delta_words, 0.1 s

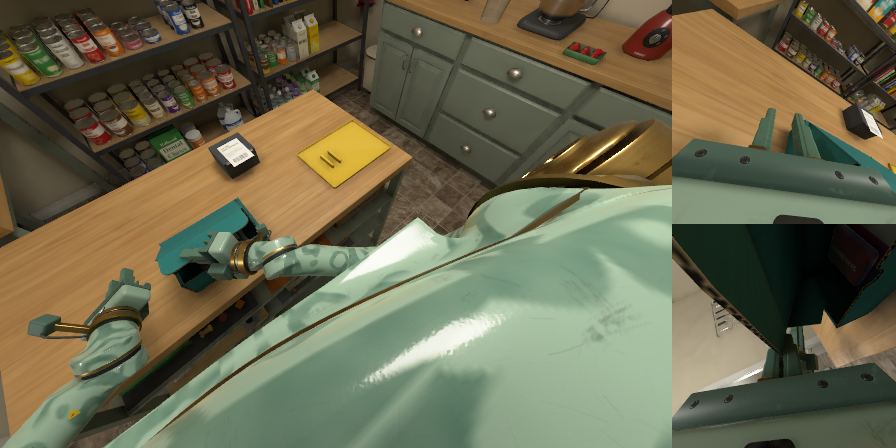R -311 448 171, -98 18 9, 16 97 -18, 2. L -474 493 132, -59 39 71, 64 -31 70, 24. Base. Camera 623, 0 88 48, 100 0 0

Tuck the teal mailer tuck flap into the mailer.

R down 3 away 1 tipaway 5 tipleft 4 close 2 L left 19 up 2 away 29 tipaway 4 cw 1 tipright 8 B500500500
